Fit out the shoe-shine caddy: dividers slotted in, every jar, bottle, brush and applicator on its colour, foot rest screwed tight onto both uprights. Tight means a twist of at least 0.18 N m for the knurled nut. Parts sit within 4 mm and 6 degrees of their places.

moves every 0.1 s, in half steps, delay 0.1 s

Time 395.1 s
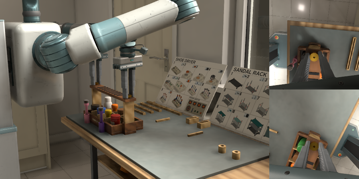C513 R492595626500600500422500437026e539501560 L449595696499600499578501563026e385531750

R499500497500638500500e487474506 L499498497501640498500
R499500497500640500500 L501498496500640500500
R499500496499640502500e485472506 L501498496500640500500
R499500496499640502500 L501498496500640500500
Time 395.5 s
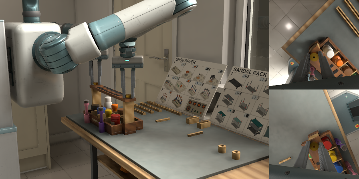C513 R492595626500600500401500517026e537496561 L449595696500600500599501484026e385531750

R499500496500640500500 L501498498500640500500e502504501
R499500497500640500500 L499498496500638500500
R499500497500638500500e482468511 L499498496500638500500
R499500497500638500500 L499498496500638500500
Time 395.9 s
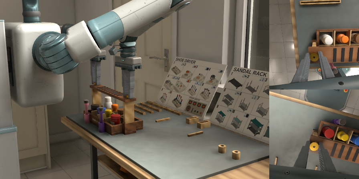C513 R492595626500600500448500585026e534490562 L449595696500600500554501416026e385532750

R499500497500640500500 L499498497500640500500
R499500497500640500500e477464513 L499498497500640500500e500506500
R499500497500632500500 L499498497500632500500
R499500497500592500500 L499498496500592500500
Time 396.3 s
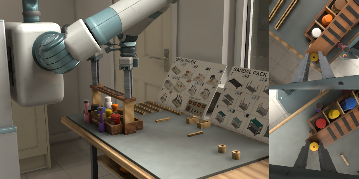C513 R492595626500600500529500596026e530484563 L450595696500600500472500404026e385534750

R499500496500548500500 L499498497500548500500
hold
hold
hold
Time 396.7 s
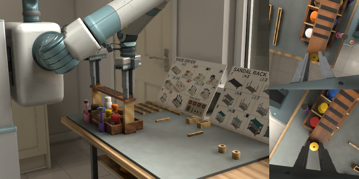C513 R492595626500600501557500582026e528481564 L449595696500600500444500417026e385534750

R499500497498452499510 L499498497500452500510
R499500497498404499500 L499498497500406500500e503494499
R501498498500370500500 L499498496500370500500
R501498498500362500500e525538489 L501498496500364500500
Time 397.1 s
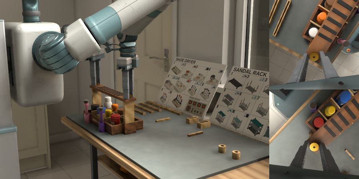C513 R492595626500600500526500597036e529483564 L449595696500600500475500403036e385534750

R501498498500362500500 L499498496500362500500
R499498497500362500500 L499496497500362500500e500490500
R498498499500362500500e522536492 L498498499500360500500
R499498497502362501500 L499498497500360500500
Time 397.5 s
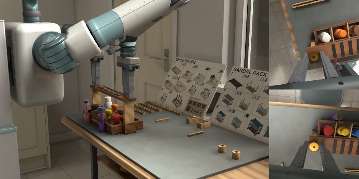C513 R492595626500600499445501584036e533489563 L449595696500600500555500417036e385533750

R499500497502360501500e517534493 L499498497500360500500
R499500497500360500500 L499498496500362500500
R499500497500360500500 L501498498500362500500
R499498497500362500500e515530494 L499498497500360500500e500494500
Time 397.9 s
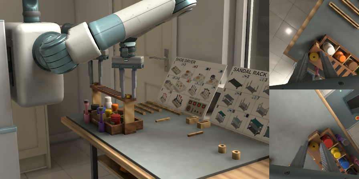C513 R492595626500600500401500514036e536495561 L449595696499600500599501486036e385532750

R501498498500362500500 L499498497500360500500
R501498498500362500500e512526496 L499498496500360500500
R499500497500360500500 L499498497500362500500
R499500497500360500500e512528496 L501498498500362500500e498492499
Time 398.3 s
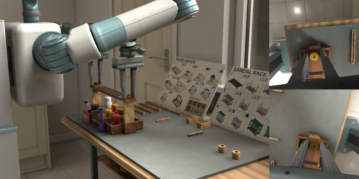C513 R492595626500600500423500436036e539500561 L449595696499600499576501565036e385531750

R499500497500360500500 L499498497500362500500
R499498497500362500500e509526497 L499498497500360500500
R499498497500362500500 L499498497502360501500
R499498497500362500500e507522498 L499498497502360501500
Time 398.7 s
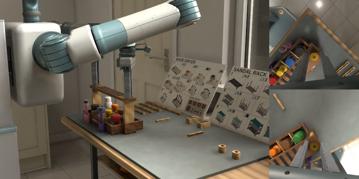C513 R492595626500600500498500400036e540505560 L449595696500600499501501600036e384530750

R499500497500362500500 L499498496500362500500
R501498498500360500500 L499498496501362498500e501488498
R499500496500360500500 L501498498501362498500
R499498497500360500500e507522498 L501498498502360501500
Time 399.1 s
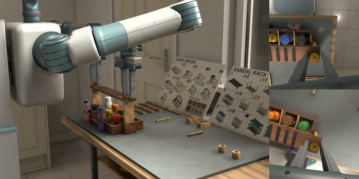C513 R492595626500600500573500432036e542509560 L449595696500600499426501568036e384529750

R499500496500362500500 L501498498500360500500
R499498497500370500500e504516501 L499498497500368500500
R499500497500408500500 L499498497500408500500
R499498497
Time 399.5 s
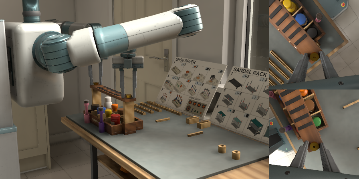C513 R492595626500600500600500506036e543513559 L450595696501600500400501492036e384527750

L499498497500486500500
hold
hold
R499498497500500500480 L499498497500500500480
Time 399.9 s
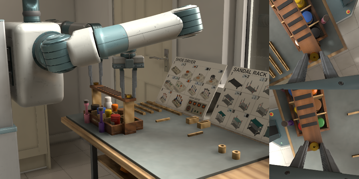C513 R492595626500600500598500518036e543513559 L450595696501600500402501480036e384527750

hold
hold
hold
R499500497500508500500 L499498497500508500500
R499500497500546500500 L499498497500548500500
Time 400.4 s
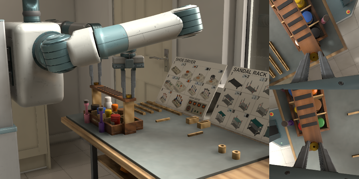C513 R492595626500600500598500518026e543513559 L450595696501600500402501480026e384527750

R501500498500592500500e498490499 L499498497500592500500e503502497
R501500498501624498500 L497498497500624500500
R501500498501636498500e492476504 L497498497500636500500
R499500497501638498500 L497498497502638501500
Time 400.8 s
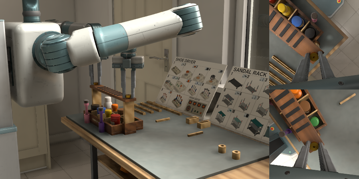C513 R492595626499600500597501475026e543512559 L449595696501600500403501524026e384528750

R499500497500638500500 L499498497502640501500
R499500497500638500500e493480502 L499498497502640501500e506504500
R501500498500638500500 L499498497500640500500
R499500497500640500500 L498498499500638500500
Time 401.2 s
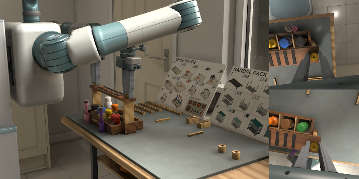C513 R492595626500600500546500411026e541508560 L449595696500600500453501588026e384529750

R499500497500640500500e493478502 L498498499500638500500e504506501
R499500496500640500500 L500498500500638500500
R499500496500638500500 L501498498502640501500
R499500496500638500500e491476503 L501498498502640501500e506506500
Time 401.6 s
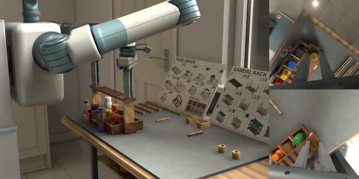C513 R492595626500600500464500407026e540504560 L449595696500600499535501594026e384530750

R499500497500638500500 L501498498502640501500
R499500497500640500500 L501498498500640500500
R499500497500640500500e489474507 L501498498500640500500e502504501
R499500497500638500500 L501498498500638500500
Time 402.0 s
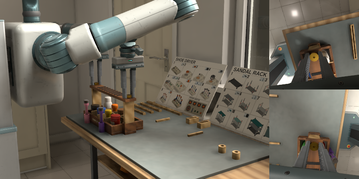C513 R492595626500600500406500465026e538499561 L449595696499600500593501536026e385531750

R499500497500638500500e488470504 L501498498500638500500
R499500497500638500500 L501498498500638500500
R499500497500640500500e485470506 L501498498500640500500e502506501
R499500497500640500500 L501498496500640500500
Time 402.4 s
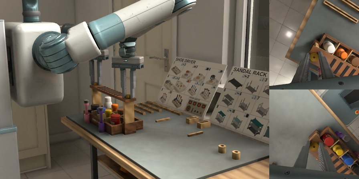C513 R492595626500600500411500546026e536494562 L449595696499600500589501454026e385532750

R499500497500638500500e482468509 L499498496501640498500
R499500497500638500500 L499498496501640498500
R499500497500638500500 L499498496500640500500e502504501
R499500497500640500500 L499498496500638500500
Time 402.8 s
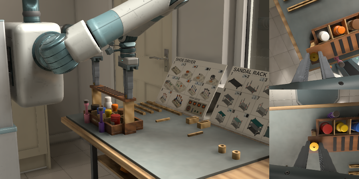C513 R492595626500600500476500597026e533488563 L450595696500600501524501403026e385533750

R499498497500632500500e477464511 L499498496500630500500
R499498497500592500500 L499498496500592500500
R499498497500546500500 L499498497500548500500
R499498497500514500500
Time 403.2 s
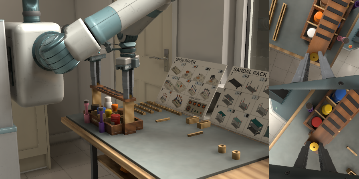C513 R492595626500600500550500587026e529482565 L450595696500600500450501413026e385534750

hold
hold
R499498496500452500510 L499498497500452500510
R499498496500404500500 L499498497500404500500e503492499
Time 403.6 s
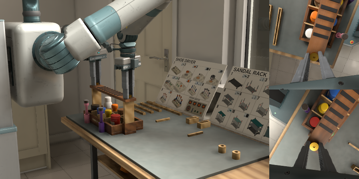C513 R492595626500600500555500583026e528481565 L450595696500600500444500417026e385534750

R501500496500370500500e525540489 L499498497500370500500
R501500496500362500500 L499498497500362500500
R501500498500360500500 L499498497500360500500
R499498497500360500500e522538492 L499498497500358500500
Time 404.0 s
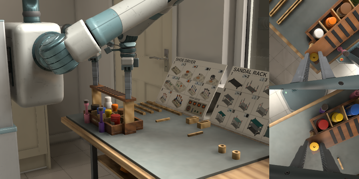C513 R492595626500600500493500600036e532487563 L450595696500600501507501400026e385533750

R499498497500360500500 L499498497500358500500
R499498497502360501500e517532493 L499498497500358500500e500492500
R499500497502358501500 L499498496500360500500
R501498498500358500500 L499498496500360500500
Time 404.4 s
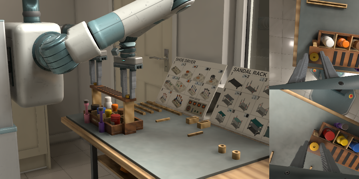C513 R492595626500600500420500560036e535493562 L449595696500600500580501440036e385533750

R499500497500358500500e515534494 L499498496500360500500e501494503
R501498498500360500500 L499498497500358500500
R499498497500360500500e512528496 L501498498501358498500
R499498497500360500500 L499498497501360498500
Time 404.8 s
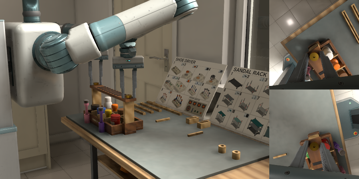C513 R492595626500600500402500479036e538499561 L449595696499600500598501521036e385531750

R499500497500360500500e511528497 L499498497501360498500e498494499
R499500497500360500500 L499498497500360500500
R499500497500358500500e509526497 L501498498500358500500
R499498497500358500500 L501498498500358500500
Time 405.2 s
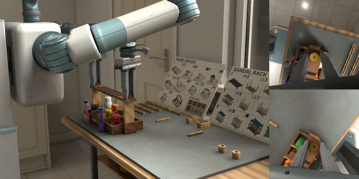C513 R492595626500600500452500412036e540503560 L449595696500600500548500588036e385530750

R499498497500358500500e508524496 L499498497500360500500e500492500
R499498497500360500500 L499496497500360500500
R499498497500360500500e507524498 L499496497500360500500
R499498497500368500500 L499498497500366500500
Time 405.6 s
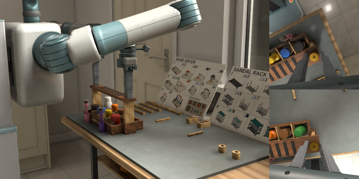C513 R492595626500600500535500406036e541508560 L449595696500600499465500594036e384529750

R499500497500406500500 L499498497500406500500
hold
hold
hold
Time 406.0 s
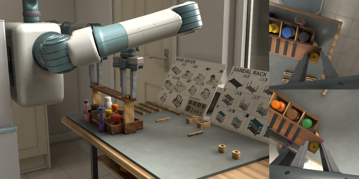C513 R492595626500600500583500444036e542511559 L449595696500600499417501556036e384529750

R499498497500500500500
hold
hold
R501500498500500500480 L501498498500498500480
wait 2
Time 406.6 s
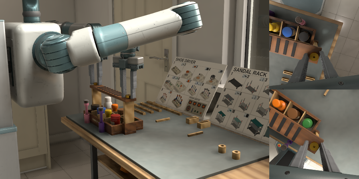C513 R492595626500600500583500445031e542511560 L449595696500600499417501556036e384529750

hold
hold
hold
R499500496500508500500 L499498497502508501500
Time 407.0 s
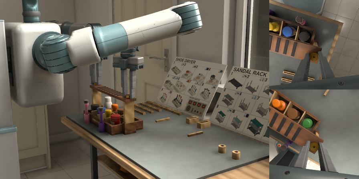C513 R492595626500600500583500445026e542511560 L450595696500600499417501555026e384529750

R499500496500546500500e497490501 L499498497502546501500e504498499
R499500497500588500500 L499500497500590500500
R499500497500620500500 L499500497500620500500
R499500497500630500500e492480504 L499500497500632500500e502504501
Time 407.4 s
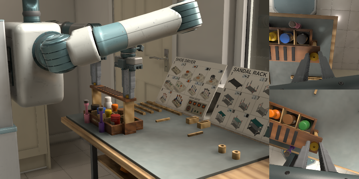C513 R492595626500600500561500421026e542509559 L450595696500600499439500579026e384529750

R499500497500634500500 L499500497500634500500
R499500497500634500500 L499500497501634498500
R499500497500634500500e492478504 L499500497501634498500
R501500498500634500500 L499500497500634500500
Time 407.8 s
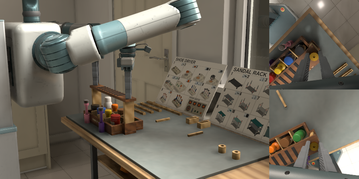C513 R492595626500600500485500401026e541506560 L449595696500600499515501599026e384530750

R501500498500636500500 L499500497500634500500e504502499
R499500497500636500500e491476503 L499500497500634500500
R499500497500634500500 L499500497500634500500
R499500497500634500500 L499500497500636500500
